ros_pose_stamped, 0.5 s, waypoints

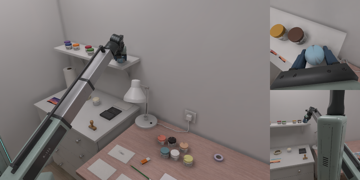R 566 807 454, 9 64 -76, 99 -15 0, 57. Camera 534 -598 973, 7 87 -48, 99 -11 -5
pose: {position: {x: 0.5657, y: 0.8071, z: 0.4543}, orientation: {x: -0.711, y: -0.612, z: -0.261, w: 0.226}}
gripper: {position: 0.0569}

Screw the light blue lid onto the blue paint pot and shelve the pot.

pose: {position: {x: 0.5643, y: 0.7948, z: 0.4632}, orientation: {x: -0.711, y: -0.613, z: -0.260, w: 0.223}}
gripper: {position: 0.0740}
